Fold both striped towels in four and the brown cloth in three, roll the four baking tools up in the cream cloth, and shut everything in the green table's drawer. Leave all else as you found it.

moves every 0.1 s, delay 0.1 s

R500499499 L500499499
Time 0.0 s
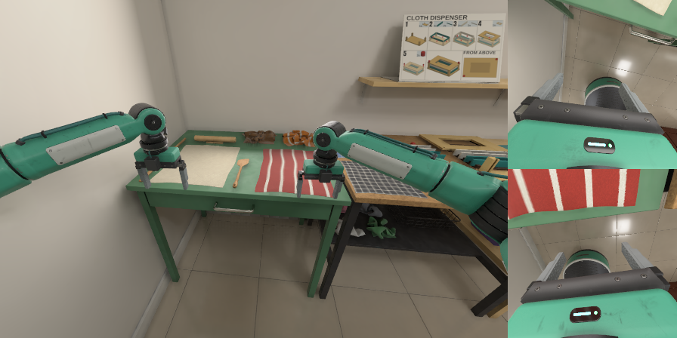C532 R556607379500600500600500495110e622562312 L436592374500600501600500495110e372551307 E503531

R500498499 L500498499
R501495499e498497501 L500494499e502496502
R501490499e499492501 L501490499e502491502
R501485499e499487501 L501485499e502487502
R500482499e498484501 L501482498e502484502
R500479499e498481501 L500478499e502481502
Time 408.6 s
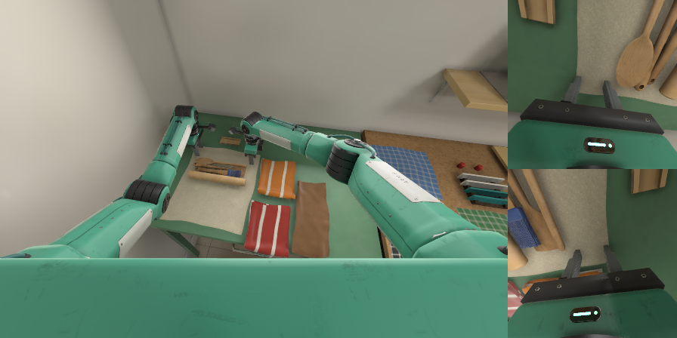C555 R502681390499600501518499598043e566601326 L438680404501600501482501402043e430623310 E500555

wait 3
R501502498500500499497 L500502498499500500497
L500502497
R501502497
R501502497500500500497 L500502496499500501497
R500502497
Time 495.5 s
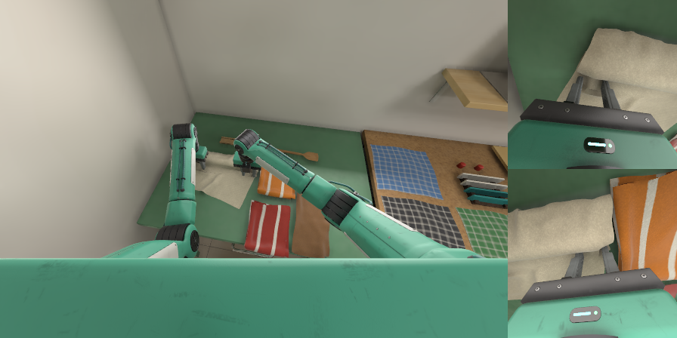C555 R498681368501600504598500482036e567629304 L442680379501600504598500481036e450643286 E500555

R500502500499500500497 L500501499500500500497
hold
R501502499500501500497 L500502499500500500497
hold
R501502499500500500497 L500502498500500500497
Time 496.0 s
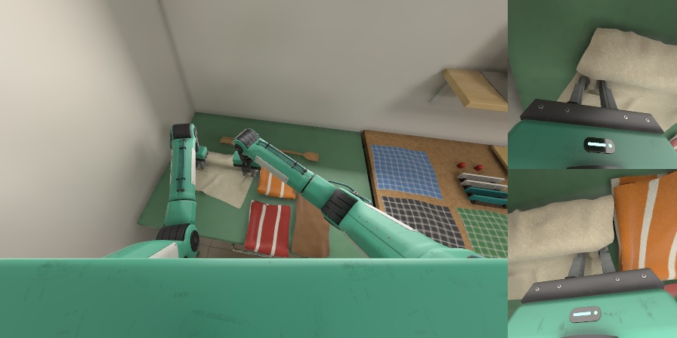C555 R498681368501600503598500482028e567629305 L442680379501600504598500481028e450643286 E500555

hold
R501502499500500500497 L500502499500500500497
hold
R501502499500500500497 L499502499499500501497
hold
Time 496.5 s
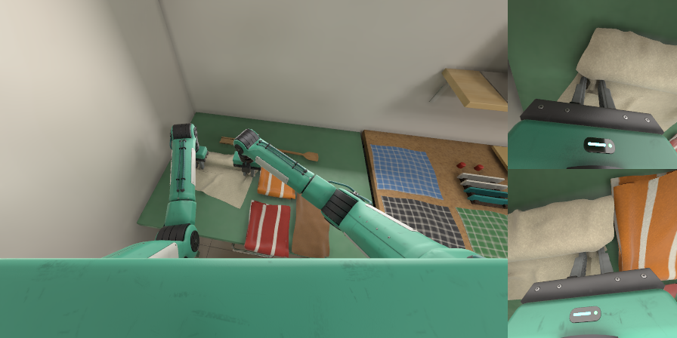C555 R498681368501600504598500482023e567629304 L442680379501600504598500482023e450643286 E500555

R501502499500500500497 L499502499500500500497
hold
R501502499500500500497 L499502499500500500497
hold
R501502500500501500497 L500501499500500501497
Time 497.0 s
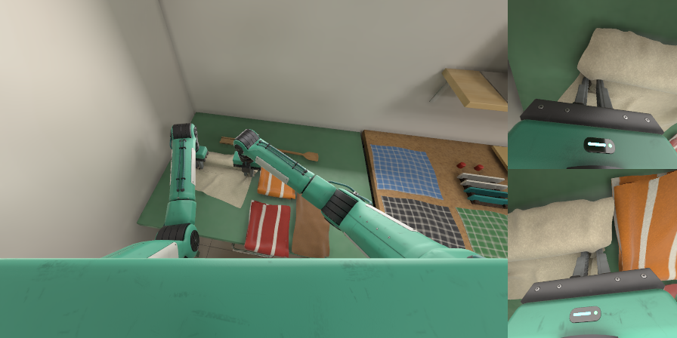C555 R497681368501600504598500482016e567629304 L442680379501600504598500481016e450643286 E500555

hold
R502503499500500500497 L499502499500500500497
R502502499
R502502499499500500497 L499502499500500500497
hold
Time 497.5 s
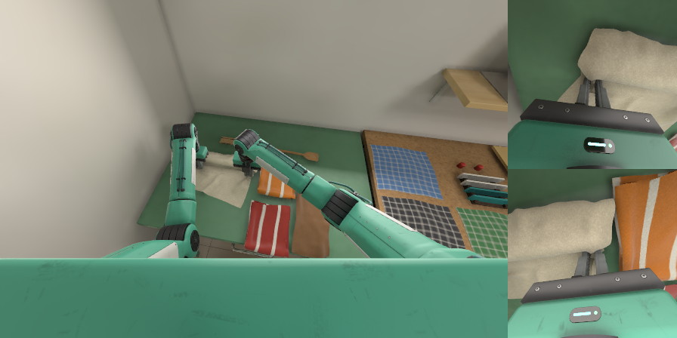C555 R497681368500600504598501482009e567629304 L442680379501600504598500481009e450643286 E500555

hold
R502503499
hold
L499502498500500501497
R502502500
R502503500 L499502499
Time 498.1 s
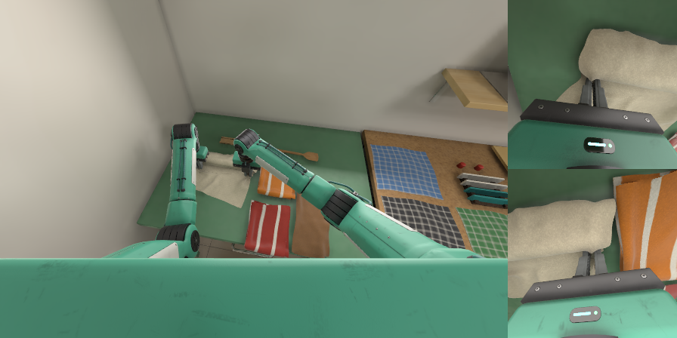C555 R497681368500600503598501482009e567629304 L442680379501600504598500481004e451643286 E500555

R501503499
R501502499
R501502499500501499497 L499502499
hold
R502503500500500499500 L499502498
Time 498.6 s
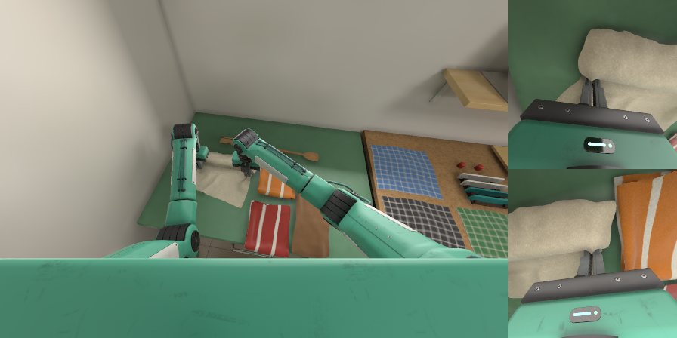C555 R496680368500600503598501482005e566629304 L443680379501600504598500481004e451643286 E500555

hold
L500502499
R501502499
hold
L500502499
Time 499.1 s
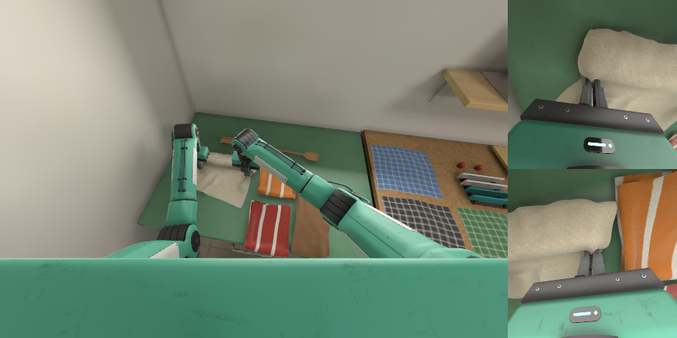C555 R496680368500600503598500482004e566629305 L443680379501600504598500481004e451643286 E500555

R501503499
hold
R500502500 L500502498
hold
R500502499 L501502499
R500502499500500500497
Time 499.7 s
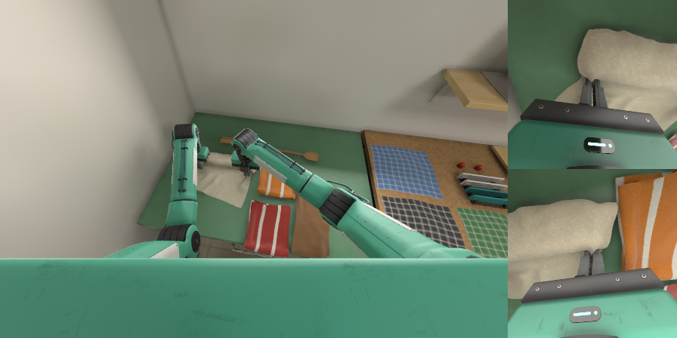C555 R496681369501600503598500482004e566629305 L443680379501600504598500481004e451643285 E500555

hold
R499502499 L501502498
R499502499500500500507
L501502499
R499502499500500500507 L501502499
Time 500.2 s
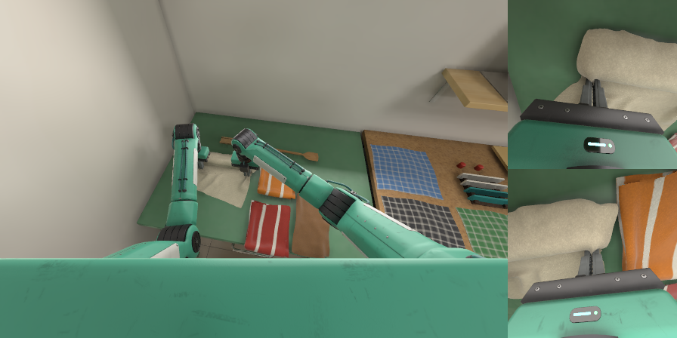C555 R496680369501600504598500482003e565629305 L444680379500600504598500482004e451643285 E500555

hold
hold
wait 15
R500500499500500501505 L501500499500500500497
R500498499 L501498499
R499495500 L501495499
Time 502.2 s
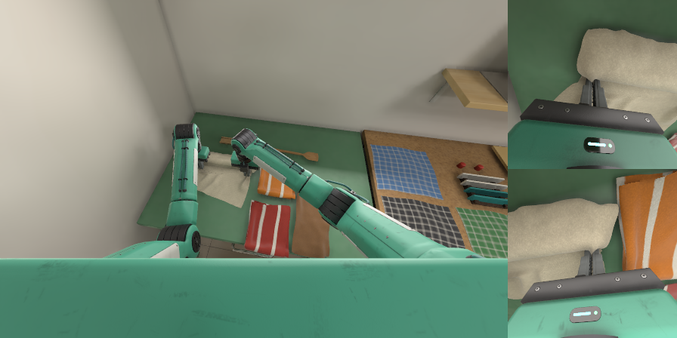C555 R496680369501600504598500482003e565629305 L444680379500600504598500482003e451643285 E500555

R499492500 L501492499500500499505
R499489500 L500489499
R500489500 L500488500
R501489500 L500488500
R501491500 L500490500
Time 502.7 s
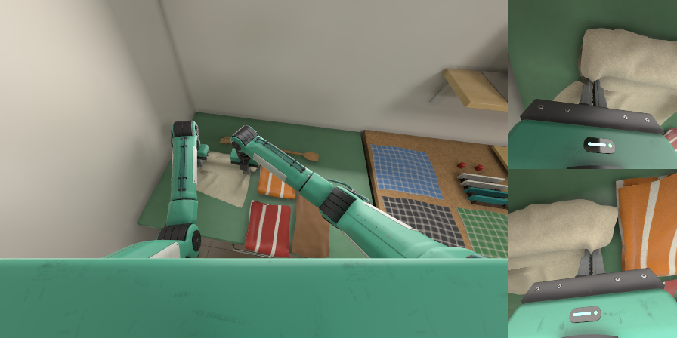C555 R495677369500600504598500482003e566628305 L444676379501600504598500482003e452642286 E500555

R500492500 L500493499
R500494499 L500495499
L501496499
hold
hold
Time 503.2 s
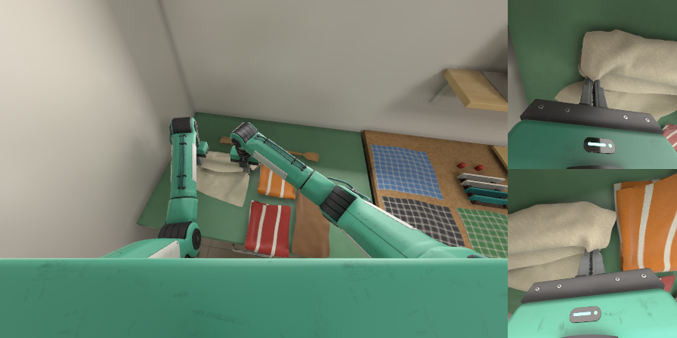C555 R495674369500600503598500482003e566628306 L444673379501600503598500482003e452642286 E500555

hold
hold
hold
hold
hold
hold
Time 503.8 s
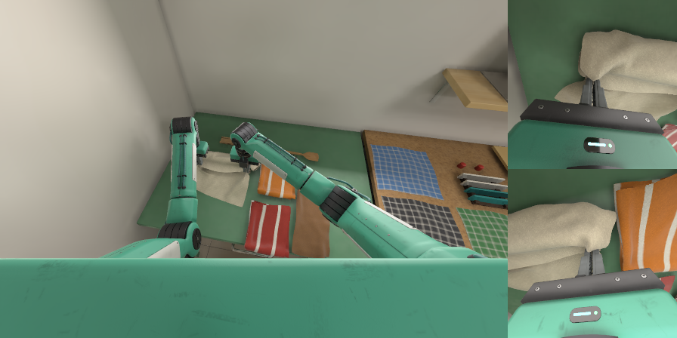C555 R495674369500600503598500482003e566628306 L444673379501600503598500482003e452642286 E500555

hold
L500499499
hold
hold
hold
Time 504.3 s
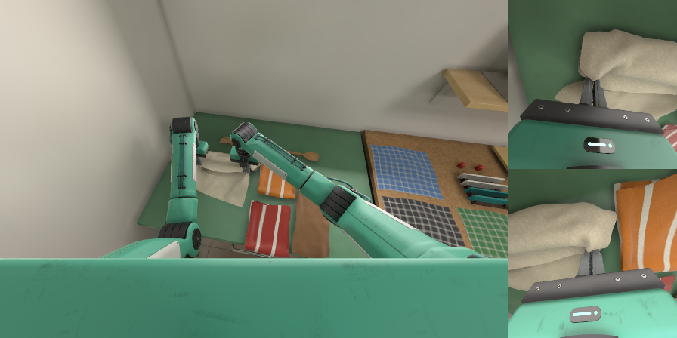C555 R495674369500600503598500482003e566628306 L444673379501600503598500482003e452642286 E500555

hold
hold
hold
hold
hold
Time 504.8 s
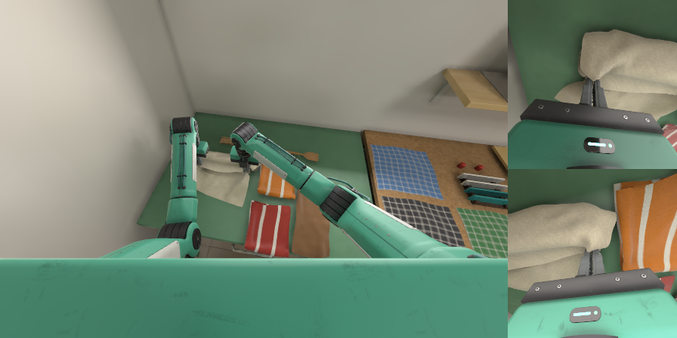C555 R495674369500600503598500482003e566628306 L444673379501600503598500482003e452642286 E500555

hold
hold
hold
hold
hold
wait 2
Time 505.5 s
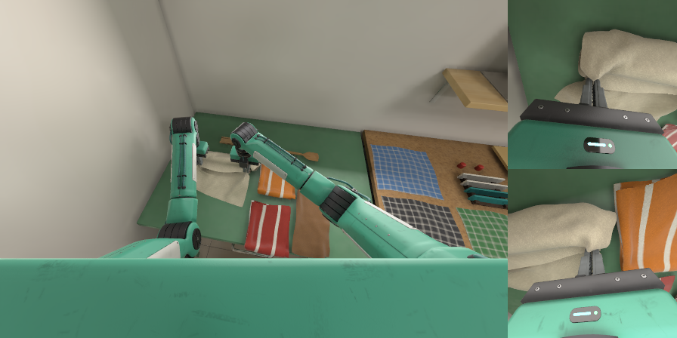C555 R495674369500600503598500482003e566628306 L444673379501600503598500482003e452642286 E500555

hold
hold
hold
hold
hold
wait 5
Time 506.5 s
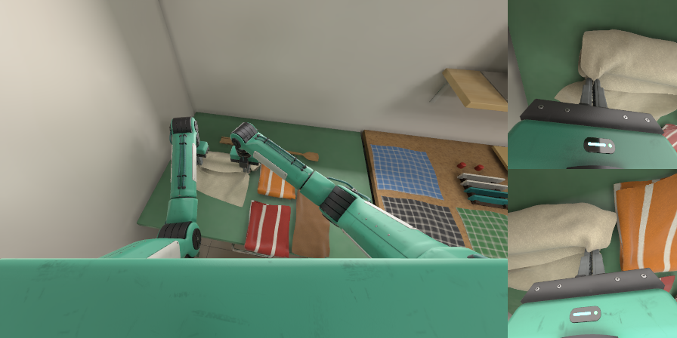C555 R495674369500600503598500482003e566628306 L444673379501600503598500482003e452642286 E500555

hold
hold
hold
hold
hold
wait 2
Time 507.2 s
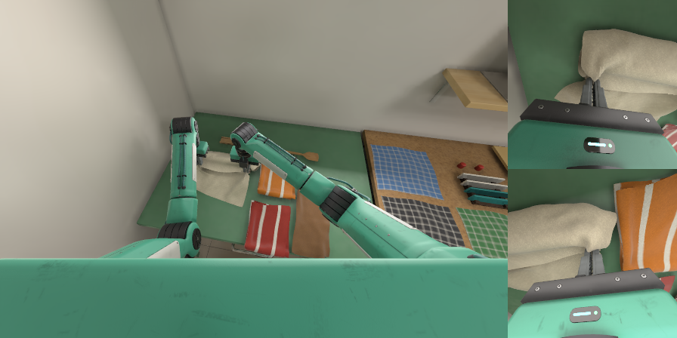C555 R495674369500600503598500482003e566628306 L444673379501600503598500482003e452642286 E500555

hold
hold
hold
hold
hold
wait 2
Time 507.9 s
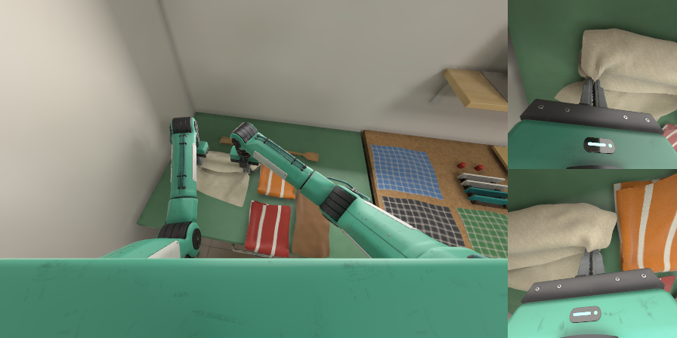C555 R495674369500600503598500482003e566628306 L444673379501600503598500482003e452642286 E500555

hold
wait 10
R500500499 L500500499
R500501499 L500502498
R501503499500501500500 L500504498
R501505498 L500505498
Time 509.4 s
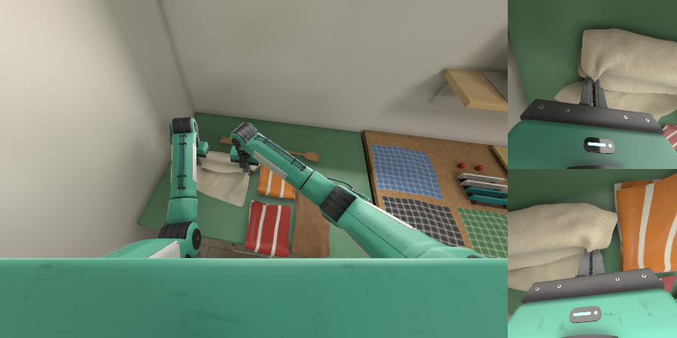C555 R495674369500600503598500482003e566628306 L444674379501600503598500482003e452642286 E500555

R500507498 L500507498
R500507498 L499508498
R500507498 L499507499
R501506498 L500506499
R501504499 L500505498
